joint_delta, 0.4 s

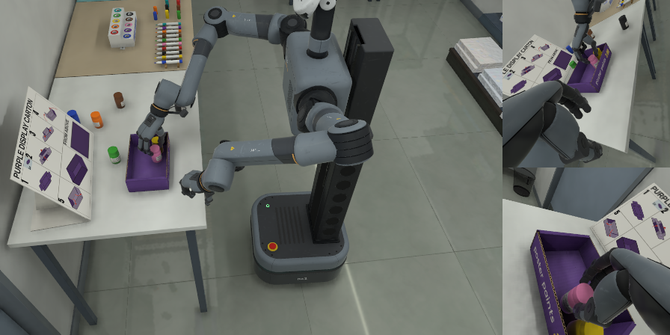R joints 80 43 -90 99 58 -41 45, 608 40 874, 0 -1 -100, 74 68 -1, 28, tips 17 23 123, 25 68 125, 6 67 124, -13 42 57. L joints 25 126 -37 134 133 -26 -33, 437 323 951, 2 -1 -100, -73 69 -2, 52, tips 16 -12 124, 27 -81 125, 6 -81 124, -13 -40 66. Torso joints 615. Base. Camera 353 1104 1989, -6 -65 -76, -100 7 2

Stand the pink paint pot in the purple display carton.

R487495497493483508504485t501508498i499495498m500496498r500500500 L500499500499500499500501t500500500i500500500r500500499 B500500500
